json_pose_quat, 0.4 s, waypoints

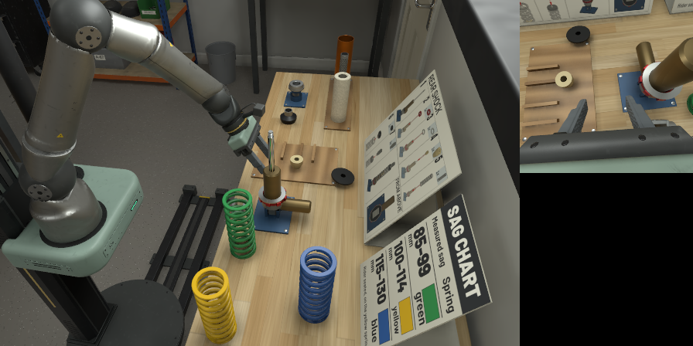R 494 251 96, 56 -5 -83, -4 -100 4, 61. Camera 667 -542 800, -17 72 -68, 98 19 -4
{"arm": {"position": [0.494, 0.251, 0.096], "rotation": [0.024, 0.956, -0.013, 0.291], "gripper": 0.061}}

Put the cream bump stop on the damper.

{"arm": {"position": [0.567, 0.340, 0.067], "rotation": [-0.050, 0.952, 0.187, 0.239], "gripper": 0.056}}
